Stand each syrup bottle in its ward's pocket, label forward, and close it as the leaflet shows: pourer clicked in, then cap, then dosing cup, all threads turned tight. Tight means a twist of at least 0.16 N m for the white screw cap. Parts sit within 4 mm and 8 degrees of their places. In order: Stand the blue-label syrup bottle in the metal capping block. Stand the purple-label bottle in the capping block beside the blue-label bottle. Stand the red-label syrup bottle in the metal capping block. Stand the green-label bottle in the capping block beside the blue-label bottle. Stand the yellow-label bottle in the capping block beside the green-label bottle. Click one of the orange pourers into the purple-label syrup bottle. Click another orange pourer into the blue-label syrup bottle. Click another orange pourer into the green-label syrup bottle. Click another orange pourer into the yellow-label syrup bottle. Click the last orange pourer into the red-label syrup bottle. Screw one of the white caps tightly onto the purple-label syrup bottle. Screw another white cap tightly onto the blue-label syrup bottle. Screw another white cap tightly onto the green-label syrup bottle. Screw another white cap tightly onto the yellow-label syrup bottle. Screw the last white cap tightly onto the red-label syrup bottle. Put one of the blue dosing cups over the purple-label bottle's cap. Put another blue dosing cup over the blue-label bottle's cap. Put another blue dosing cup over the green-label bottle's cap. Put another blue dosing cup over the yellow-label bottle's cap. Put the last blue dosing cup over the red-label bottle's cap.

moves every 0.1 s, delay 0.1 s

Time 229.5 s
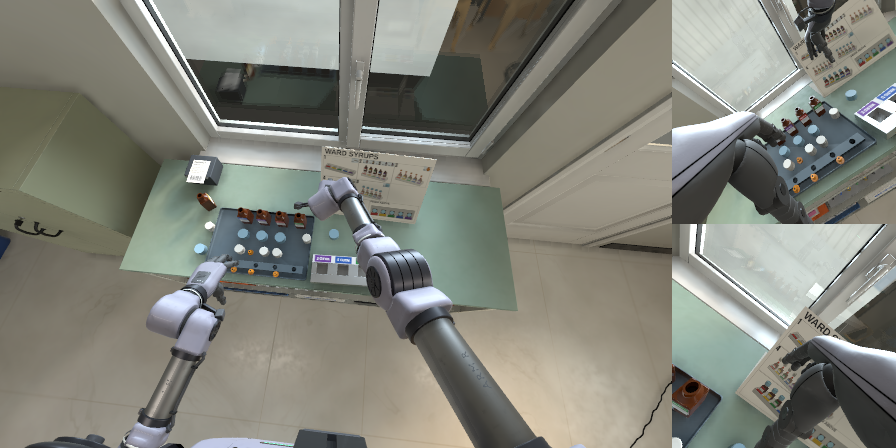C569 R489706353500600500510500599096t515488623i526605624m505606625r484606622l460602603e525613269 L418691281500600500490500401096t515512623i526395624m505394625r484394622l460398603e404636176

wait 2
R503501500500501500500
R506503501501502500500e502506497
R511504502501503500500e503512493
R515506502501504500500e505515491
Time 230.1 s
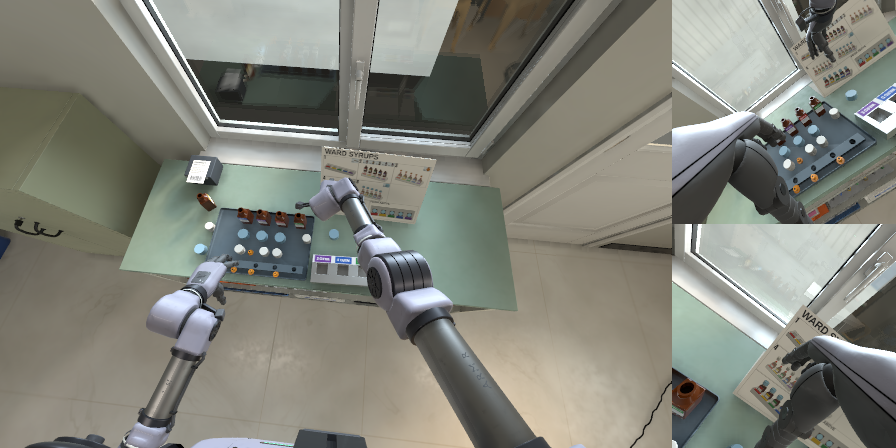C569 R491706353500600501512499599096t515488623i526605624m505606625r484606622l460602603e525613269 L418691281500600500489500401096t515512623i526395624m505394625r484394622l460398603e404636176

R520506503502505500500e506516490
R525508502502506499500e508520487
R531510500503507499500e509523483
R536510498503508499500e510526479
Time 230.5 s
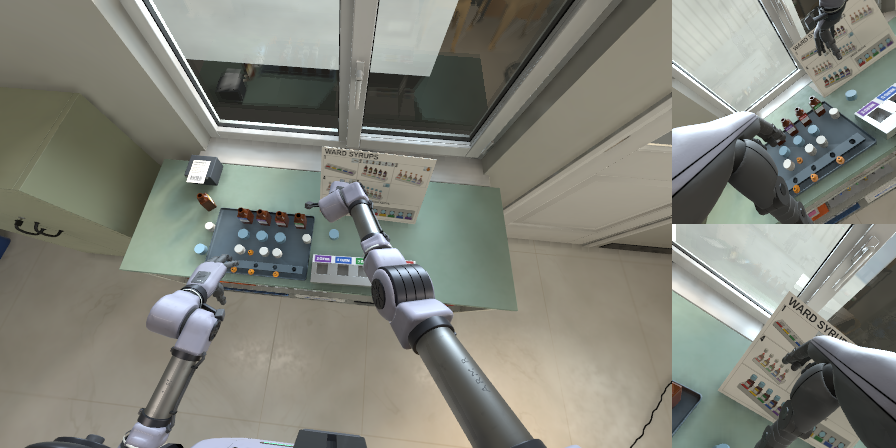C569 R500709354501600503520497598096t515488623i526605624m505606625r484606622l460602603e528620265 L418691281500600500489500401096t515512623i526395624m505394625r484394622l460398603e404636176

R541509495503509498500
R545509492504510497500
R547508488504510497500
R550505483504510496500
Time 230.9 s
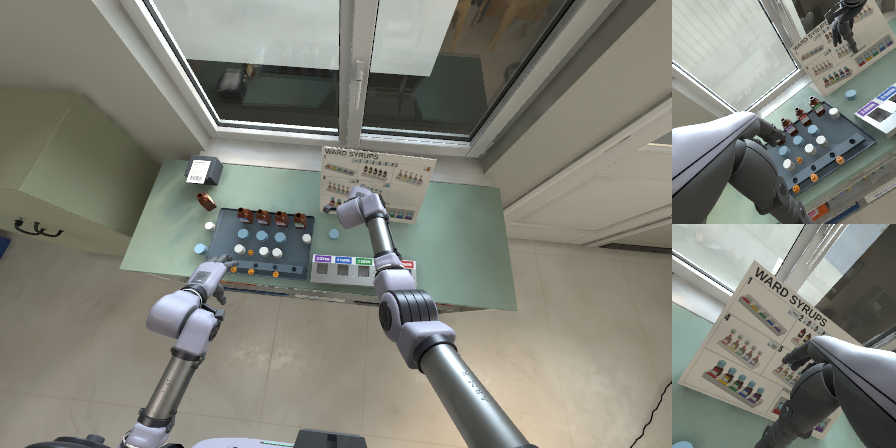C569 R518713352504600508533491594096t515488623i526605624m505606625r484606622l460602603e532631255 L418691281500600500489500401096t515512623i526395624m505394625r484394622l460398603e404636176

R554503478504510495500
R553499474505509494500
R553495470505509494500
R552491465505509493500
